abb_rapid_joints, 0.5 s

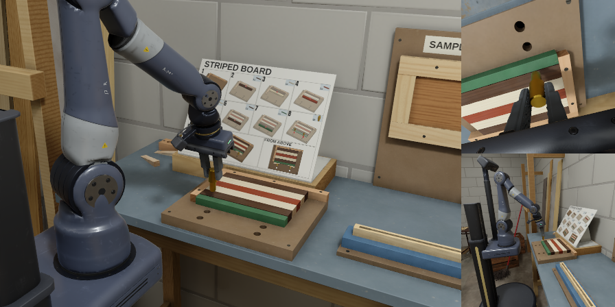R joints 23 9 119 10 38 -30, 372 -102 119, 27 1 -96, 0 100 1, 21. Torso joints 507. Base. Camera -556 -619 601, 83 42 -38, 46 -89 2
MoveAbsJ [22.5,9.2,119.2,10.4,38.1,-29.6], vmax, fine, tool0;
g_MoveTo 20.9;
Set_torso [507.3];
Set_base [0.0,0.0,0.0];

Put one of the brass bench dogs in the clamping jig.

MoveAbsJ [46.0,18.2,113.0,17.4,39.6,-58.2], vmax, fine, tool0;
g_MoveTo 0.0;
Set_base [0.2,0.0,0.0];
